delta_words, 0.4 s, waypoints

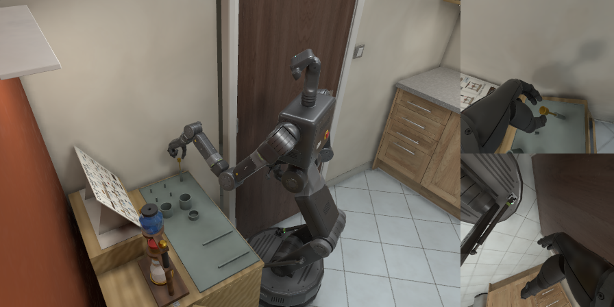R 362 1339 1555, 90 42 -9, -32 80 51, 96, tips 15 -12 123, 21 106 124, 4 106 125, -13 107 122, -28 104 102. L -271 1089 1452, 0 100 0, 93 0 -35, 31, tips 15 -24 125, 24 -70 125, 6 -70 125, -10 -40 66, -21 -39 59. Base. Camera 2055, 0 59 80, 100 0 0

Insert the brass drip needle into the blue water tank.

R right 0 L left 1 down 18 near 1 tipaway 0 close 10t500496500i500505501m500504501r500500500l500500501 B500500500
